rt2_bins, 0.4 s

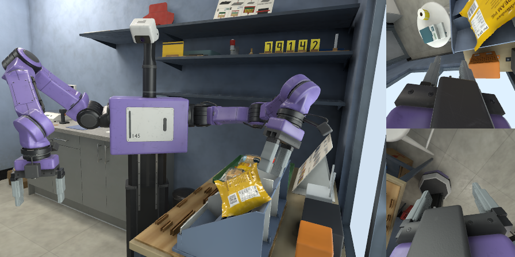R 432 -328 1030, 0 0 -100, 0 -100 0, 94. L 638 266 1160, 11 -37 -92, -30 87 -39, 44. Base. Camera 1147 -70 1359, -95 24 -17, 24 97 3

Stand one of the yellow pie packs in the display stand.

0 128 128 128 128 128 128 0 100 148 124 123 161 82 135 128 128 128
